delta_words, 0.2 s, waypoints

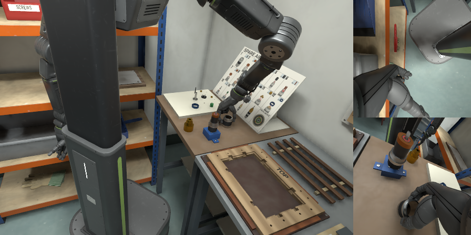R 281 543 837, 28 96 -6, -93 29 21, 40, tips 13 11 105, 20 63 106, 5 63 106, -8 34 56, -18 33 50. L -480 750 744, -36 58 -73, -12 -81 -58, 81, tips 13 10 103, 18 -89 104, 3 -90 105, -11 -90 102, -24 -88 86. Base. Camera 1375, 5 55 83, 100 -9 0

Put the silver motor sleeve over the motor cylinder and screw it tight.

R right 0 close 17t501517497i499494498m500494497r500500498l501500498 L right 0t500500500i500500500m500500500l500500500 B500500500
